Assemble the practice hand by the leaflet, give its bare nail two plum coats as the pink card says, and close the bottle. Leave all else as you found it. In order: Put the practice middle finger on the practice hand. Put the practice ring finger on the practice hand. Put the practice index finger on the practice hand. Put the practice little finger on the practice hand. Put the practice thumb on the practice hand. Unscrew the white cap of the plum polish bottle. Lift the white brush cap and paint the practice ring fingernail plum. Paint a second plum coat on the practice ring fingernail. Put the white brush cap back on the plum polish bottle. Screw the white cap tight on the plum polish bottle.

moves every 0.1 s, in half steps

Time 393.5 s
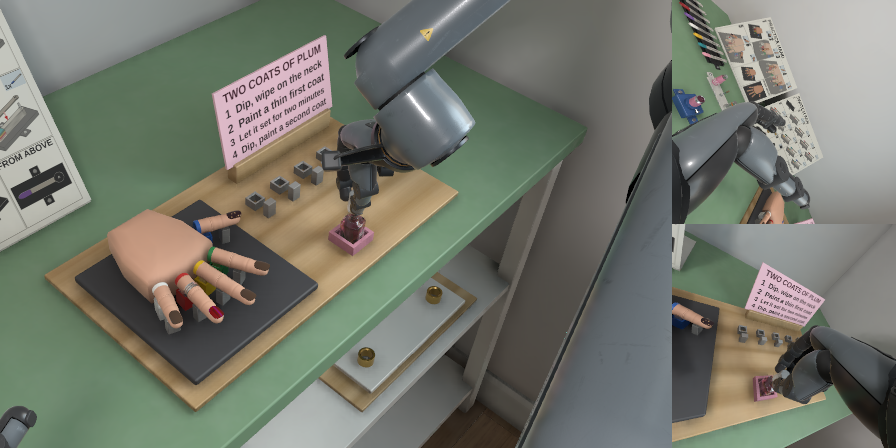C543 R520655428497600503475496597008t517534623i524557625m506559625r486543556e584544425 L449609317502485599596473494096t517513622i529394623m506393625r482393621e542628218

hold
hold
hold
hold
hold
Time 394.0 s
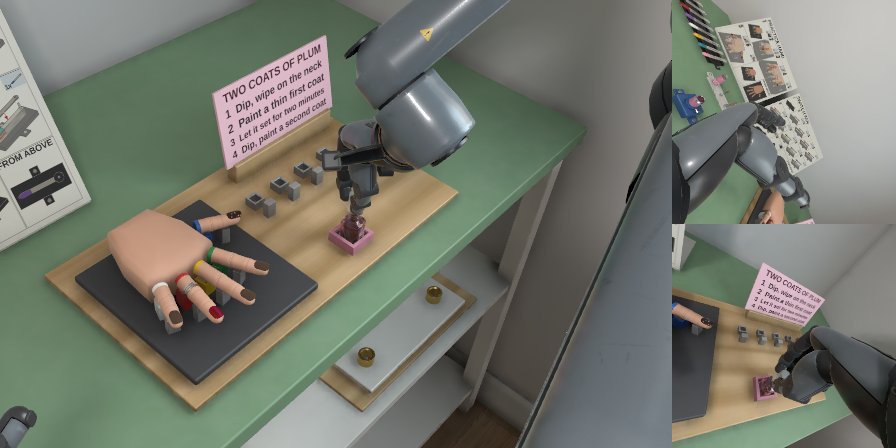C543 R520655428497600503475496597008t517534623i524557625m506559625r486543556e584544425 L449609317502485599596473494096t517513622i529394623m506393625r482393621e542628218

hold
hold
hold
hold
hold
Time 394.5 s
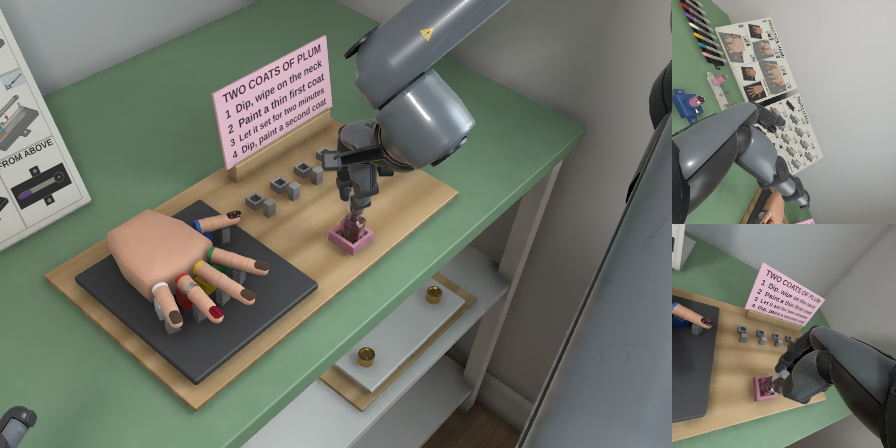C543 R520655428497600503475496597008t517534623i524557625m506559625r486543556e584544425 L449609317502485599596473494096t517513622i529394623m506393625r482393621e542628218

Rt500513496m500492496
hold
hold
hold
hold
